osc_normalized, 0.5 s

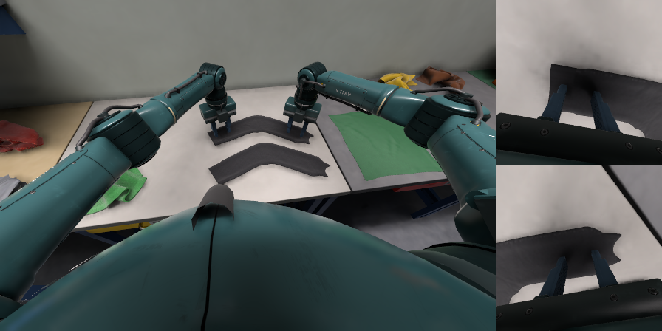R 561 -255 822, 0 0 -100, -54 -84 0, 40. L 601 20 822, 0 0 -100, 34 -94 0, 40. Base. Head -8 55. Camera 101 -10 1295, 57 -8 -82, -14 -99 0

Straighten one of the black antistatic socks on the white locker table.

[0.000, 0.003, -0.047, 0.000, 0.001, -0.013, 0.28, -0.001, 0.001, -0.041, 0.000, 0.000, 0.000, 0.27, 0.000, 0.000, 0.000, 0.000, 0.000]
